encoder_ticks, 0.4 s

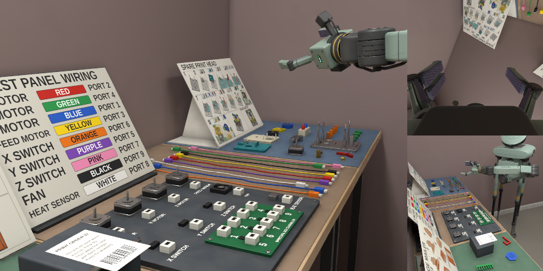R joints -62 116 72 129 -35 12 67, 591 -304 1165, 15 -99 -6, 87 16 -46, 120. Torso joints 600. Base. Camera 1078 705 1199, -23 -95 -22, -97 23 0
1337,3372,2871,3520,1651,2180,2810,120,600,0,0,2048

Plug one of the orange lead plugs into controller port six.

1362,3367,2826,3543,1443,1845,2983,120,600,0,0,2048
